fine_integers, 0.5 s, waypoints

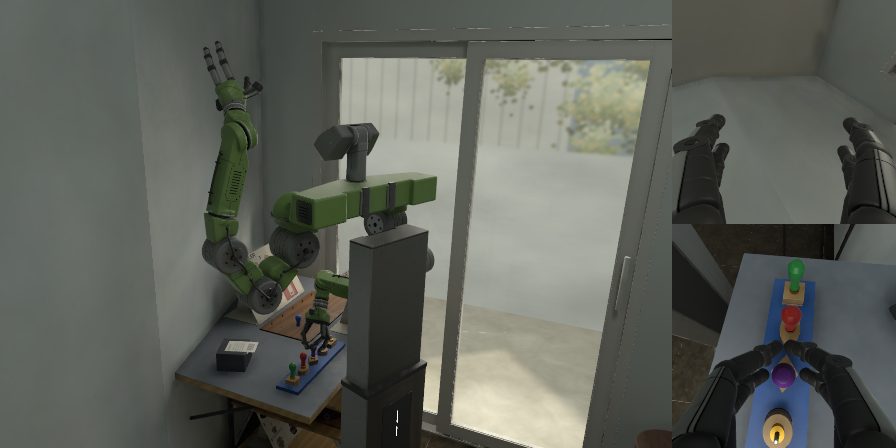R 296 -54 91, -27 49 -83, 87 49 0, 1, tips 18 -8 146, 18 8 147, -18 26 146, -18 -26 147. L 262 287 1101, 66 -31 68, 26 -76 -60, 126, tips 18 74 147, 18 -74 147, -18 -74 147, -18 74 147. Base. Camera -1061 1103 1099, 70 -66 -28, -68 -73 2
29604,-5378,9080,-13166,-22439,-4027,70,1828,-843,14643,1842,827,14674,-1842,2592,14628,-1842,-2600,14684,26205,28668,110135,-8404,7049,-24321,12610,1842,7397,14660,1842,-7395,14661,-1842,-7395,14661,-1842,7401,14658,0,0,0

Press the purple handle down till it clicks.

29571,-5380,12271,-13147,-22427,-4074,66,1823,-831,14638,1842,892,14646,-1842,2608,14622,-1842,-2560,14673,26148,28679,110139,-8398,7052,-24320,12610,1842,7401,14657,1842,-7408,14653,-1842,-7408,14653,-1842,7409,14653,-6,-3,1
